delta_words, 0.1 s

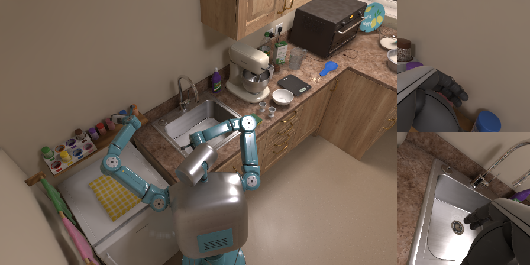R -110 1325 1046, 0 100 0, -19 0 98, 96, tips 15 -12 123, 21 106 124, 4 106 125. L -558 1227 1242, -10 55 83, 99 0 11, 56, tips 15 -12 124, 21 -82 125, 4 -82 125. Base. Camera 2399, -5 75 66, 100 6 0

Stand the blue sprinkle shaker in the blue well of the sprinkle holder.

R right 0 L right 3 down 7 away 10 tipaway 0 open 1t500500500i500500500m500500500 B500500500
